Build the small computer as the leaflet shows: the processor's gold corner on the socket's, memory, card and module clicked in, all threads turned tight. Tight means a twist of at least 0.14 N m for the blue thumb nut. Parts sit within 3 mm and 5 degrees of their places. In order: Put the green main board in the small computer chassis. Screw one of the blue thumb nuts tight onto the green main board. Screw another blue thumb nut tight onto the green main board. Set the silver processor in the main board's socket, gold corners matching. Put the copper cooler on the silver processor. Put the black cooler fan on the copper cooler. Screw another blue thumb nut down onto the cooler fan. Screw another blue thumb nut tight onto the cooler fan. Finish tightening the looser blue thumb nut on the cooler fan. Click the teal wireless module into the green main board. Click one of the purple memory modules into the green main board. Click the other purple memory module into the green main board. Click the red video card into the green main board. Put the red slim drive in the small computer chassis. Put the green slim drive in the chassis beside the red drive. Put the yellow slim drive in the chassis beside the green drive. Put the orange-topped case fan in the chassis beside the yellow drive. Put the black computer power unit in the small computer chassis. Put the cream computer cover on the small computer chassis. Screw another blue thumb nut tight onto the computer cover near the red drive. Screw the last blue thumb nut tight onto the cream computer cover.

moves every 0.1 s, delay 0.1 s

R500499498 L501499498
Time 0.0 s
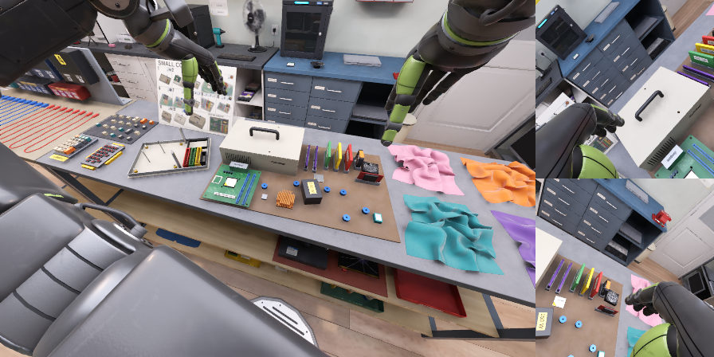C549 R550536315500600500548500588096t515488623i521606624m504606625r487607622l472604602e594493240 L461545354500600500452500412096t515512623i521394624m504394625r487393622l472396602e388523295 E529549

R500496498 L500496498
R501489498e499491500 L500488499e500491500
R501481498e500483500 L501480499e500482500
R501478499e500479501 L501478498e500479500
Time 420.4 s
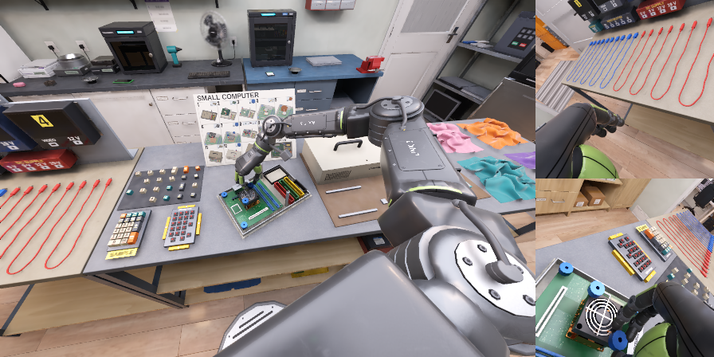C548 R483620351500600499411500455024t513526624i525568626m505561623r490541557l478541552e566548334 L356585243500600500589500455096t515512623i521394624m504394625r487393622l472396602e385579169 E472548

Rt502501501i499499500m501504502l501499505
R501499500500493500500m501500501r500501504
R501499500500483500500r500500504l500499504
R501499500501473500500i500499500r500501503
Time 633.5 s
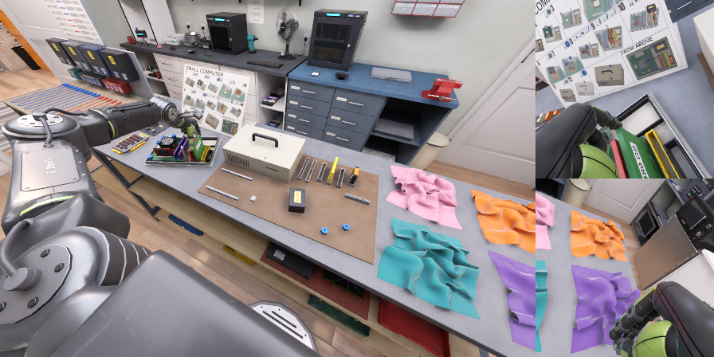C548 R640585244500600500589501546000t514543623i524550625m506551626r490541560l479540555e613561160 L418615410500600500498500400068t515510624i515398625m506455562r490457556l478458551e398547315 E528548

L500505499
L500511499501499501500
L500510498
L501506498
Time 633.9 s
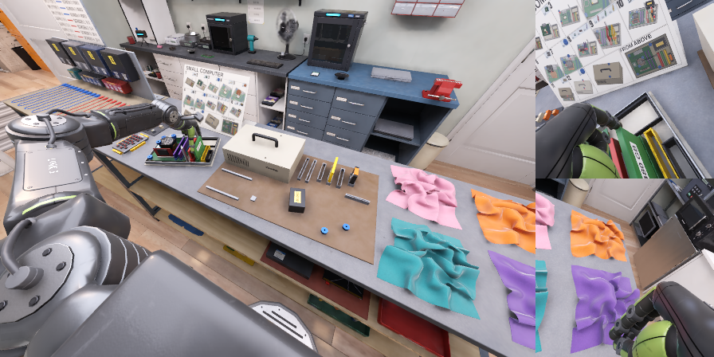C548 R640585244500600500589501546000t514543623i524550625m506551626r490541560l479540555e613561160 L418618410500600500499500400068t515510624i515398625m506455562r490457556l478458551e398548315 E528548

L500502499
hold
hold
Lt501484504i500516503
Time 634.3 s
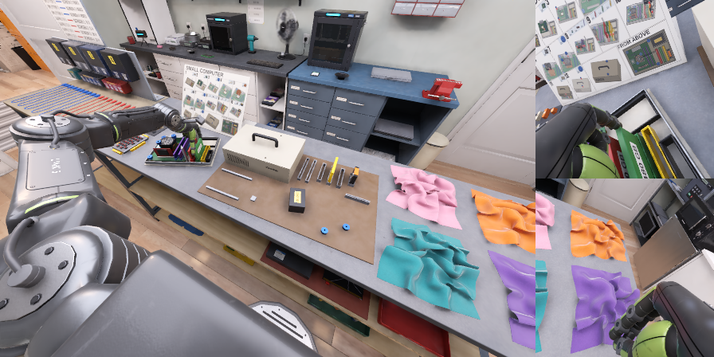C548 R640585244500600500589501546000t514543623i524550625m506551626r490541560l479540555e613561160 L418620410500600500499500400069t515510623i515398625m506455562r490457556l478458551e398548315 E528548

Lt500495501i500505501
L500499499t500501500i500499500
Lt500502499i500497499
Li500497499
Lt500502499
hold
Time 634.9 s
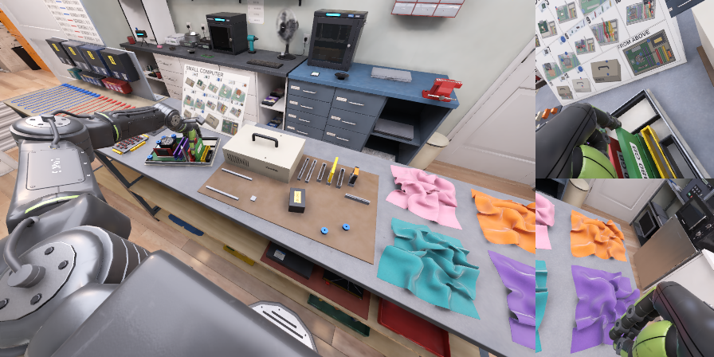C548 R640585244500600500589501546000t514543623i524550625m506551626r490541560l479540555e613561160 L418620410500600501499501400072t515512623i515395624m506455562r490457556l478458551e398548315 E528548

Li501497499
hold
Li500496499
Li500498499
Lm500501503r500501502l500501502
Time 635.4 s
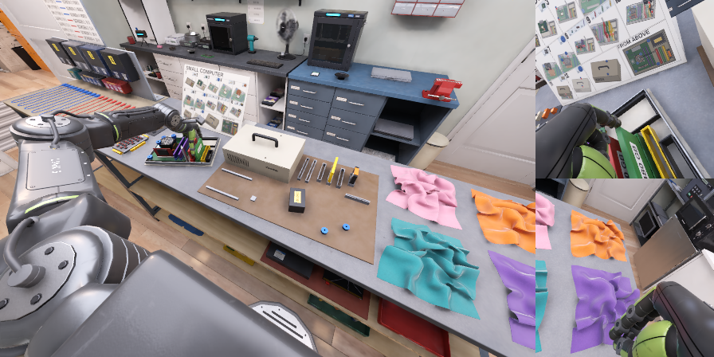C548 R640585244500600500589501546000t514543623i524550625m506551626r490541560l479540555e613561160 L418620410500600500499500400075t515513622i516392623m506455562r490457556l478458551e398548315 E528548

Lt500499501i500501501m500501506r500502504l500501503
Lm500500507r500502507l501502506
Lm500500506l501501503
Li499501500m500500506l501502503
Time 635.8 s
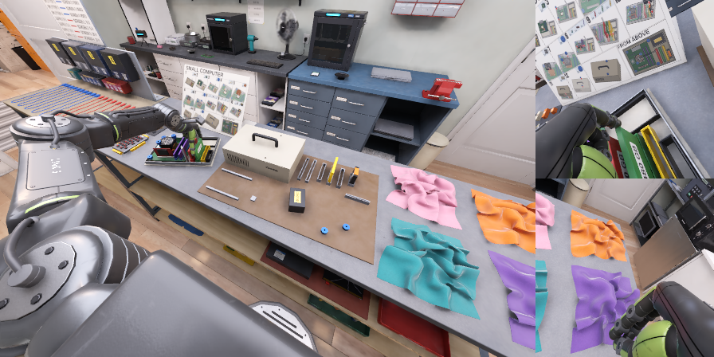C548 R640585244500600500589501546000t514543623i524550625m506551626r490541560l479540555e613561160 L418620410500600500499500400073t515513623i516394624m506456570r490459563l478460556e398548315 E528548

Lr500500502l501501503
Lr500500502
Ll500500502
Li500498499
hold
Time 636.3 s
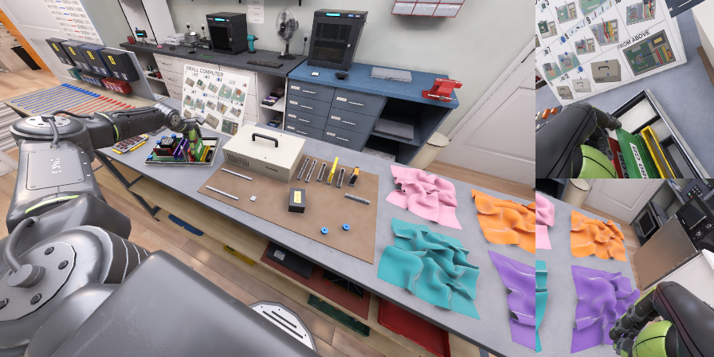C548 R640585244500600500589501546000t514543623i524550625m506551626r490541560l479540555e613561160 L418620410500600501499501400072t515513623i515396624m506456574r490459565l478461559e398548315 E528548

hold
Li500497499
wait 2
Li500499500
Li500501500r500501501
hold
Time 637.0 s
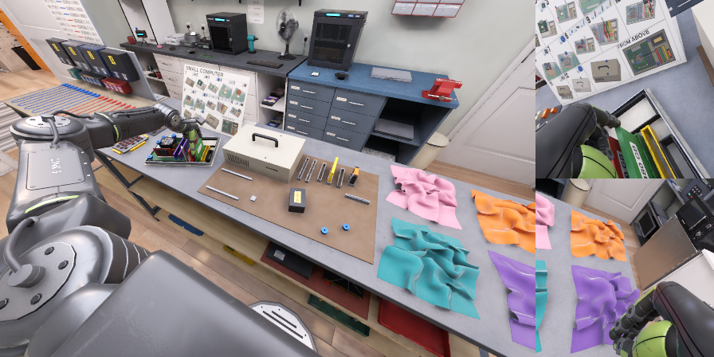C548 R640585244500600500589501546000t514543623i524550625m506551626r490541560l479540555e613561160 L418620410500600500499500400073t515512623i515394623m506456574r490459565l478461559e398548315 E528548

hold
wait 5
L500497499
L503485498
L509473497500501500500
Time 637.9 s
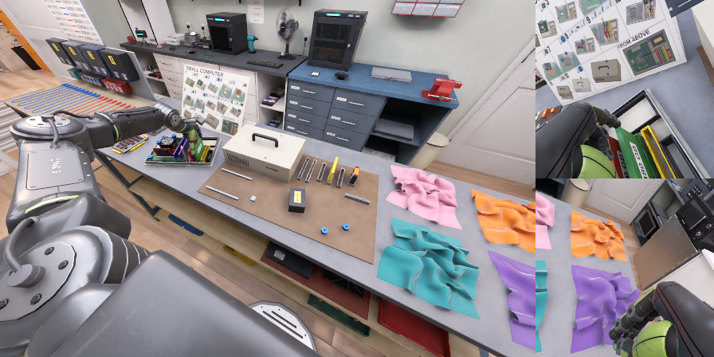C548 R640585244500600500589501546000t514543623i524550625m506551626r490541560l479540555e613561160 L418619410499600500499500400072t515512623i515394623m506456574r490460566l478461559e398548315 E528548

L525472493500502500500
L536478490500503500500
L527487493
hold
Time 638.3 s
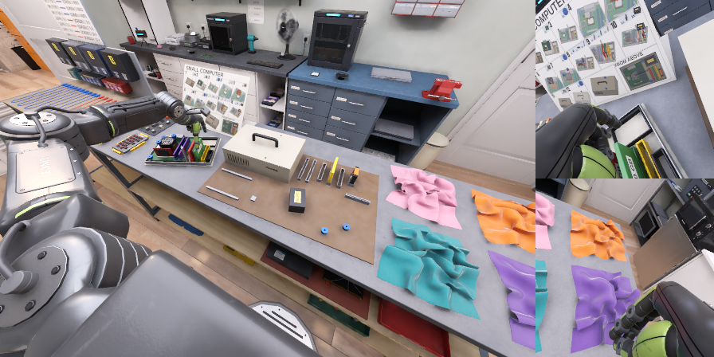C548 R640585244500600500589500546000t514543623i524550625m506551626r490541560l479540555e613561160 L429609407500600501496501400072t515512623i515394623m506456574r490460566l478461559e397546314 E528548

L500499499
hold
hold
hold
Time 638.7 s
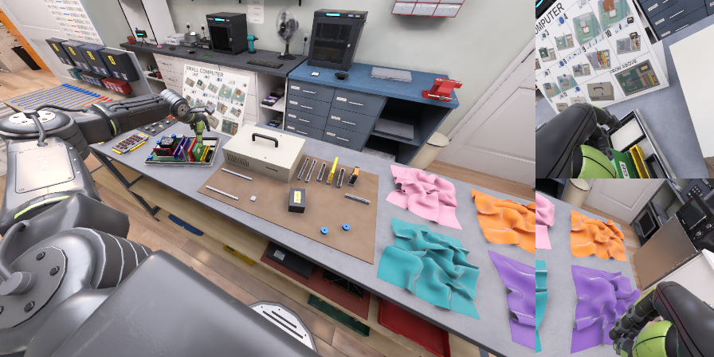C548 R640585244500600500589501546000t514543623i524550625m506551626r490541560l479540555e613561160 L430608407500600500496500400072t515512623i515394623m506456574r490460566l478461559e397546314 E528548

hold
hold
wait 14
L516494496500502500500
L533490492500503500500
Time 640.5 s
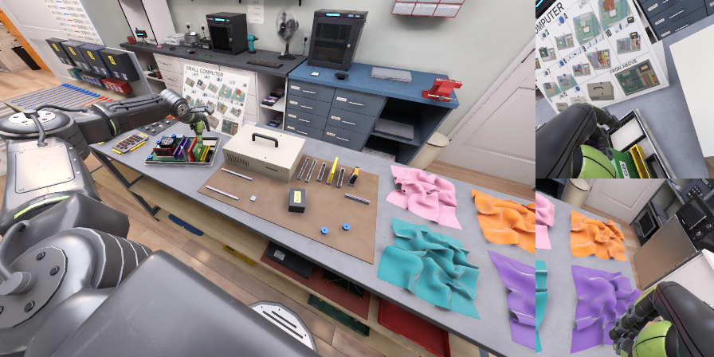C548 R640585244500600500589501546000t514543623i524550625m506551626r490541560l479540555e613561160 L430608407500600500496500400072t515512623i515394623m506456574r490460566l478461559e398546315 E528548

L544487489500504500500e509490507
L549486488500504500500
L551485488500504500500
L550486487500504500500
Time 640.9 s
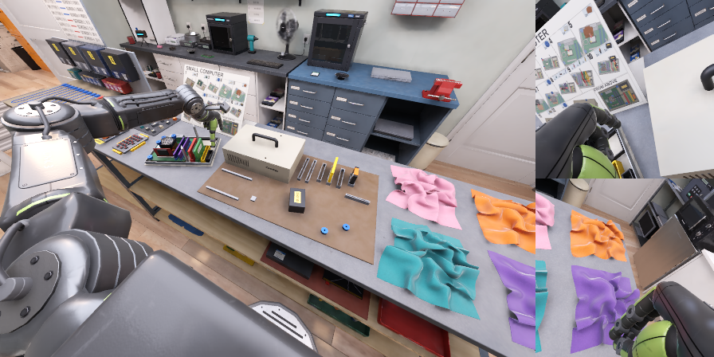C548 R640585244500600500589501546000t514543623i524550625m506551626r490541560l479540555e613561160 L451603403500600500490500401072t515512623i515394623m506456574r490460566l478461559e403542319 E528548

L551486487500505500500
L550486488500504499500
L549486488500504499500e525488514
L550486487500505500500
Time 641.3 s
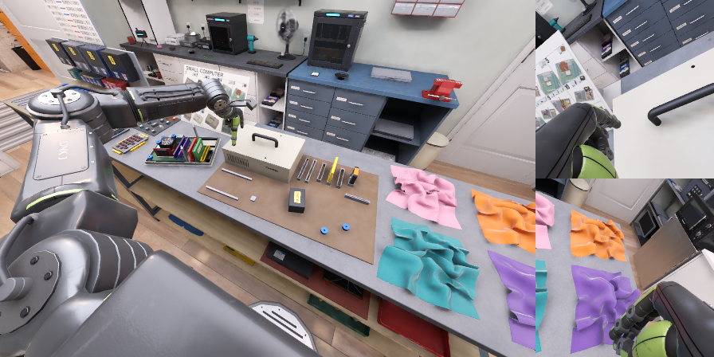C548 R640585244500600500589501546000t514543623i524550625m506551626r490541560l479540555e613561160 L474597398500600500483500401072t515512623i515394623m506456574r490460566l478461559e412538325 E528548

L550488487500504500500
L552491488500504500500
L551496488500504500500
L551501488500505499500e536494511
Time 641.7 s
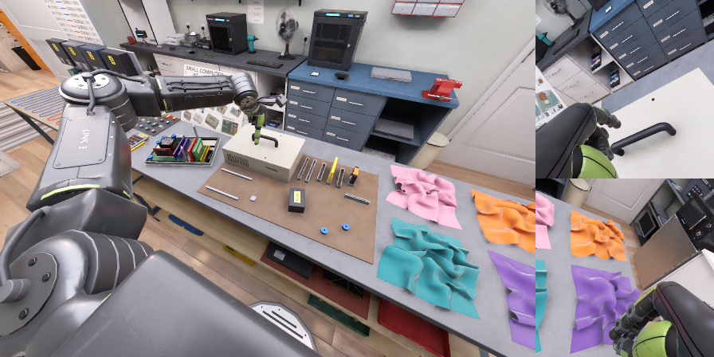C548 R640585244500600500589501546000t514543623i524550625m506551626r490541560l479540555e613561160 L497593393500600501477501403072t515512623i515394623m506456574r490460566l478461559e426535331 E528548

L550505488500505499500
L549508488500504500500
L549511487500504500500
L550511488501504499500
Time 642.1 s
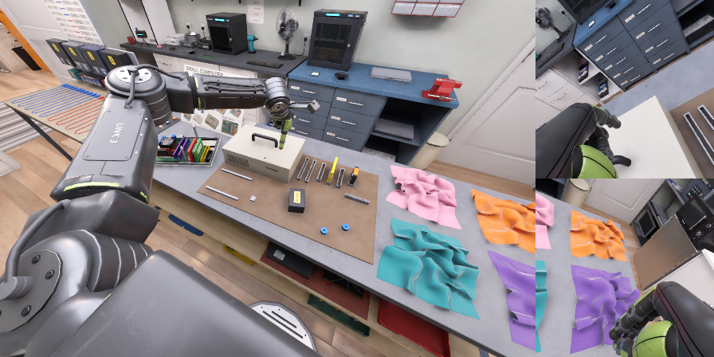C548 R640586244500600500589501546000t514543623i524550625m506551626r490541560l479540555e613561160 L520596388500600500470500405072t515512623i515394623m506456574r490460566l478461559e444536335 E528548

L549511488501504499500e544504502
L550511488500505500500
L549510488500505500500
L549511488500504499500
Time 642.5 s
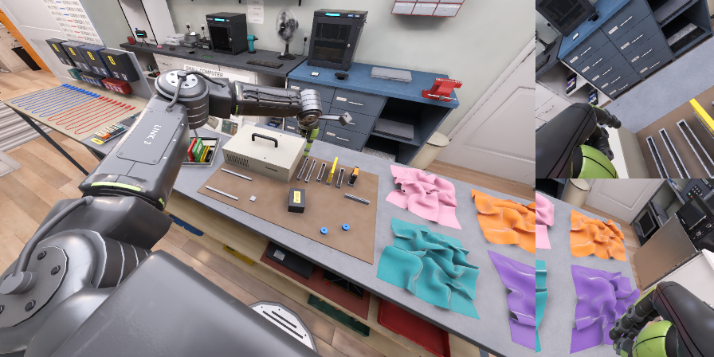C548 R640585244499600500589501546000t514543623i524550625m506551626r490541560l479540555e612561160 L542602383500600500463500407072t515512623i515394623m506456574r490460566l478461559e464539335 E528548

L548511489501504499500
L545512489501504499500e547513488
L529516492
L510519497501501500500
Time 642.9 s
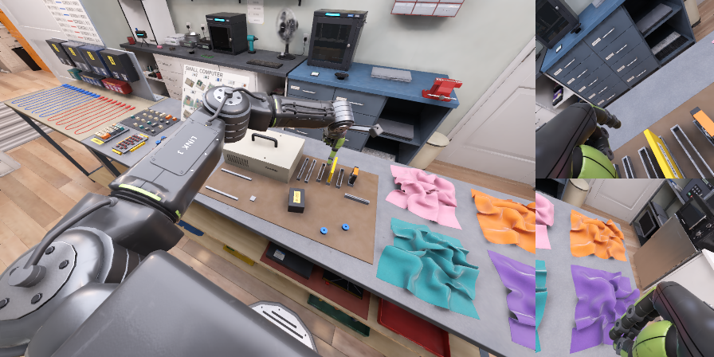C548 R640585244499600500589501546000t514543623i524550625m506551626r490541560l479540555e612561160 L563607378500600500458500409072t515512623i515394623m506456574r490460566l478461559e481545331 E528548

L500512500
L498503500
hold
hold
